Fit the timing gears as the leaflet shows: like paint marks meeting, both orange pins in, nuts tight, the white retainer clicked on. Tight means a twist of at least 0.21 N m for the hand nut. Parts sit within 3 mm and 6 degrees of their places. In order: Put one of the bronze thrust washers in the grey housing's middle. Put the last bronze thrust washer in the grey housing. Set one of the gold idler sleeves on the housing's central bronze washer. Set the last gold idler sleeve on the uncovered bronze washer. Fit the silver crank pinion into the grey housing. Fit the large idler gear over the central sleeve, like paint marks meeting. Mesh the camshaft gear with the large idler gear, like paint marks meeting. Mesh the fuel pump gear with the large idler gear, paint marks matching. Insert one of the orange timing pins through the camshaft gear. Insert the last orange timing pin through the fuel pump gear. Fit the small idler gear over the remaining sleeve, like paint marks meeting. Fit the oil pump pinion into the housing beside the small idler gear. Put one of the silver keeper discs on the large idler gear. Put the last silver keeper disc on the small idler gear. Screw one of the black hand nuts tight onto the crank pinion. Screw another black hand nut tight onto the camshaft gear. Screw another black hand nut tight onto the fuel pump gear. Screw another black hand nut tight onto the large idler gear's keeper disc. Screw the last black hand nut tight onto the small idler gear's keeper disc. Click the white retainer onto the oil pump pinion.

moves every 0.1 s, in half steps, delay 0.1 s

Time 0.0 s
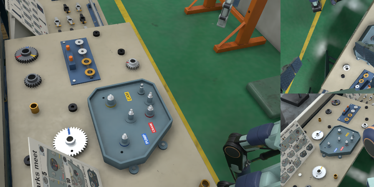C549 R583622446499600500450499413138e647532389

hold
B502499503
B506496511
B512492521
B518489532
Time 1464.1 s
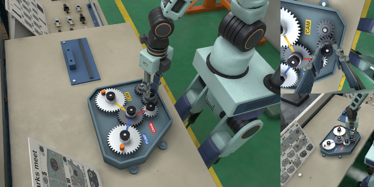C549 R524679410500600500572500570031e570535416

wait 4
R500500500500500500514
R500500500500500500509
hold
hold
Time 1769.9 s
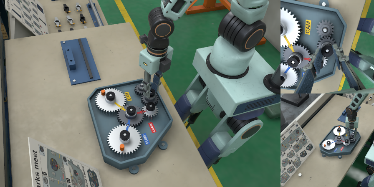C549 R524679410500600500572500570031e570535416

hold
hold
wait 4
R500500500500500500478
hold
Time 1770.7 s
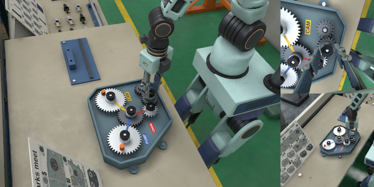C549 R524679410500600500572500570041e570535416

hold
hold
hold
hold
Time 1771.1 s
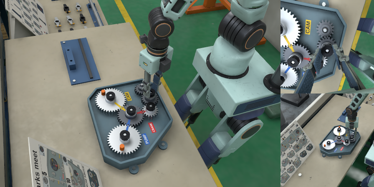C549 R524679410500600500572500570032e570535416

hold
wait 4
R500500500500500500514
R500500500500500500509
hold
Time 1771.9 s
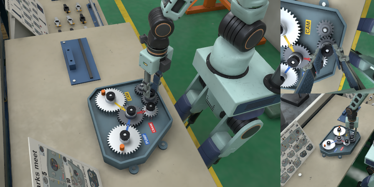C549 R524679410500600500572500570035e570535416

hold
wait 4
R500500500500500500478
hold
hold
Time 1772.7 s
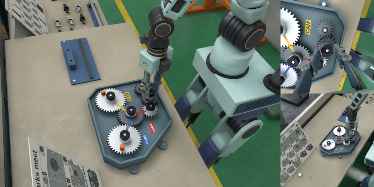C549 R524679410500600500572500570037e570535416

hold
hold
hold
hold
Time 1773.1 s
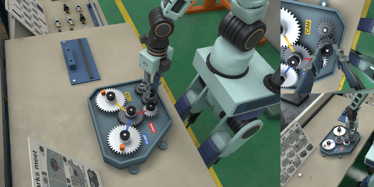C549 R524679410500600500572500570031e570535416

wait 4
R500500500500500500515
R500500500500500500509
hold
hold
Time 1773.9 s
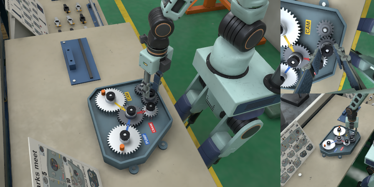C549 R524679410500600500572500570041e570535416

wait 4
R500500500500500500478
hold
hold
hold
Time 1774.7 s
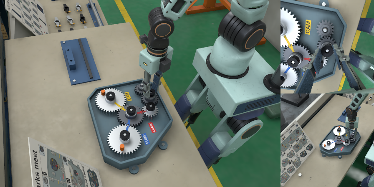C549 R524679410500600500572500570032e570535417

hold
hold
hold
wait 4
R500500500500500500514
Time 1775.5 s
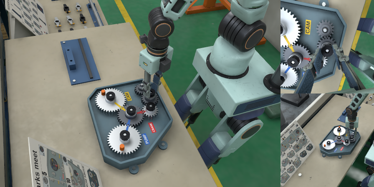C549 R524679410500600500572500570031e570535416

R500500500500500500509
hold
hold
hold
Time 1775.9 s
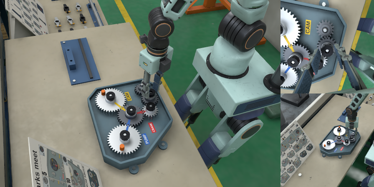C549 R524679410500600500572500570041e570535416

hold
hold
hold
R500500500500500500478
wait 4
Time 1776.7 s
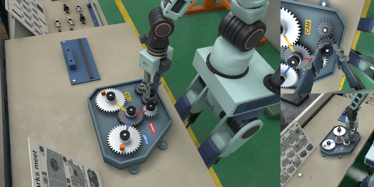C549 R524679410500600500572500570032e570535416

hold
hold
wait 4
R500500500500500500514
R500500500500500500509
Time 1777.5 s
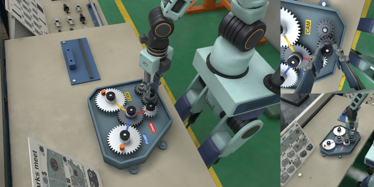C549 R524679410500600500572500570031e570535416

hold
hold
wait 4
R500500500500500500478
hold
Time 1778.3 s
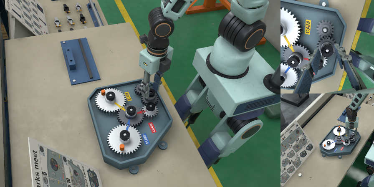C549 R524679410500600500572500570041e570535416

hold
hold
hold
hold
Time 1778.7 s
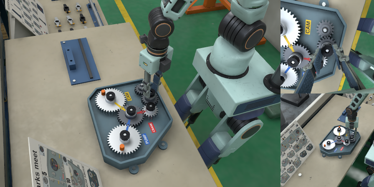C549 R524679410500600500572500570032e570535416

hold
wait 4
R500500500500500500514
R500500500500500500509
hold
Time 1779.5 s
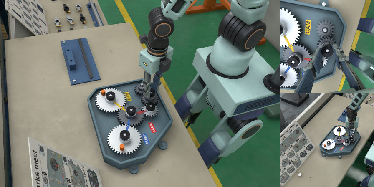C549 R524679410500600500572500570034e570535416

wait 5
R500500500500500500478
hold
hold
hold
hold
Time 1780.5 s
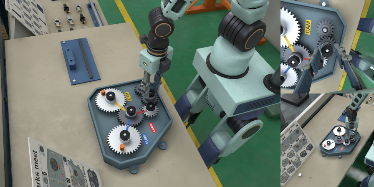C549 R524679410500600500572500570040e570535416

hold
hold
hold
hold
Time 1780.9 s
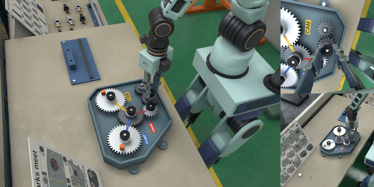C549 R524679410500600500572500570031e570535416

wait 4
R500500500500500500514
R500500500500500500509
hold
hold
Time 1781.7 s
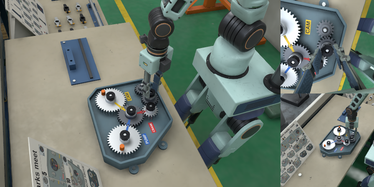C549 R524679410500600500572500570040e570535416

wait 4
R500500500500500500478
hold
hold
hold
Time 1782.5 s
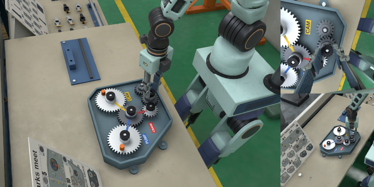C549 R524679410500600500572500570032e570535416

hold
hold
hold
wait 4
R500500500500500500514
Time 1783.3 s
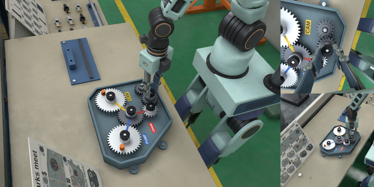C549 R524679410500600500572500570031e570535416

R500500500500500500509
hold
hold
hold
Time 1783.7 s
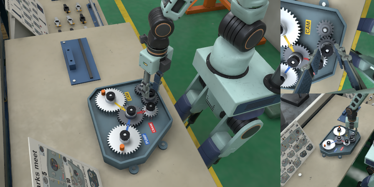C549 R524679410500600500572500570041e570535416

hold
hold
hold
R500500500500500500478
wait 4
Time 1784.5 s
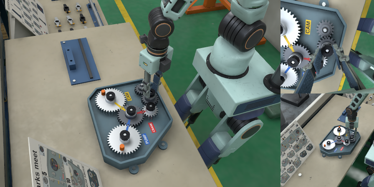C549 R524679410500600500572500570032e570535417

hold
hold
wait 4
R500500500500500500515
R500500500500500500509
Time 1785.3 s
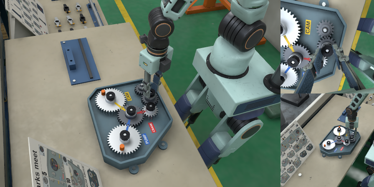C549 R524679410500600500572500570031e570535416

hold
hold
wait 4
R500500500500500500478
hold
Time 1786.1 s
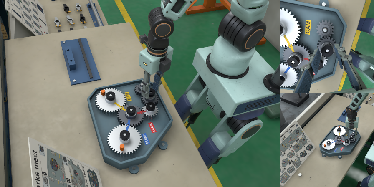C549 R524679410500600500572500570041e570535416

hold
hold
hold
hold
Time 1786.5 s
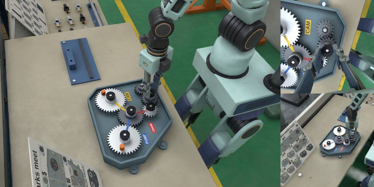C549 R524679410500600500572500570032e570535416

hold
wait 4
R500500500500500500514
R500500500500500500509
hold
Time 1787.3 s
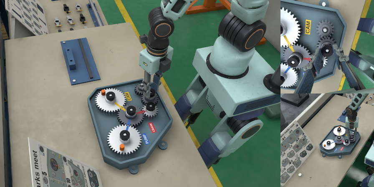C549 R524679410500600500572500570031e570535416

hold
hold
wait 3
R500500500500500500478
hold
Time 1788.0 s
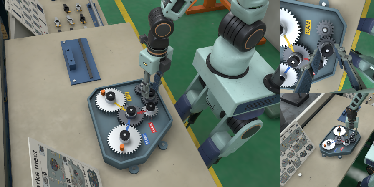C549 R524679410500600500572500570041e570535416

hold
hold
hold
hold
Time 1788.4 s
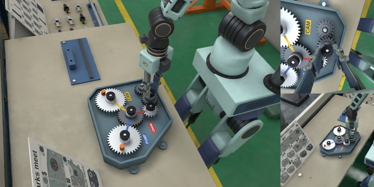C549 R524679410500600500572500570032e570535416

hold
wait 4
R500500500500500500514
R500500500500500500509
hold
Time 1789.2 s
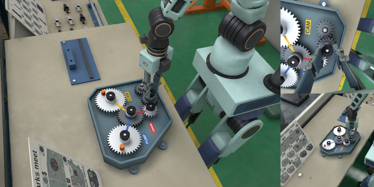C549 R524679410500600500572500570036e570535416

hold
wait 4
R500500500500500500478
hold
hold
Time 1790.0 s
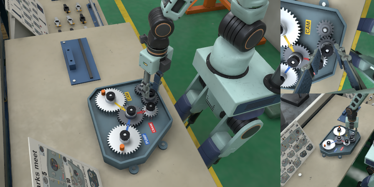C549 R524679410500600500572500570036e570535416

hold
hold
hold
hold
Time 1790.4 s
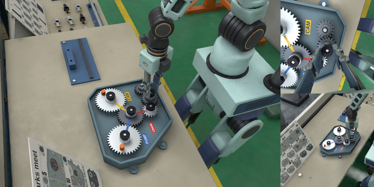C549 R524679410500600500572500570031e570535416

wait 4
R500500500500500500515
R500500500500500500509
hold
hold
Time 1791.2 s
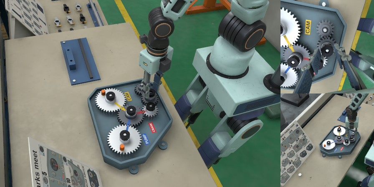C549 R524679410500600500572500570042e570535416

hold
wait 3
R500500500500500500478
hold
hold
